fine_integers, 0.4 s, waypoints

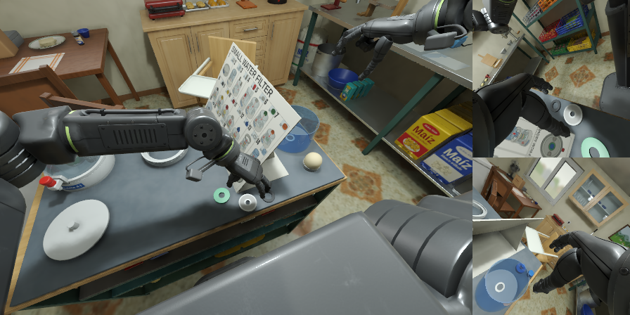R 410 -435 331, 30 8 -95, 92 23 31, 72, tips 13 -3 105, 20 81 105, 5 82 105, -9 34 56, -18 32 50. L 298 -132 122, 0 1 -100, 61 79 0, 76, tips 12 5 105, 20 -84 105, 5 -84 105, -8 -34 56, -18 -32 50. Base. Head -22 54. Camera 121 -36 532, 55 -21 -81, -37 -93 -1
41027,-43525,33118,17968,23106,3762,7163,1255,-272,10461,1964,8125,10516,533,8176,10503,-856,3355,5559,-1811,3247,5022,29800,-13155,12213,-10049,-29712,-64,7590,1244,481,10454,1998,-8379,10543,530,-8360,10535,-798,-3421,5572,-1763,-3242,5007,0,0,0,-3793,9373

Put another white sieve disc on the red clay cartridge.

41064,-42911,33335,17937,23099,3675,7176,1247,-270,10459,1959,8123,10518,529,8193,10503,-858,3359,5554,-1775,3295,4991,29820,-12656,12276,-10048,-29728,30,7573,1252,427,10450,1991,-8325,10539,525,-8321,10530,-801,-3444,5522,-1745,-3244,5017,127,-912,-188,-3790,9374
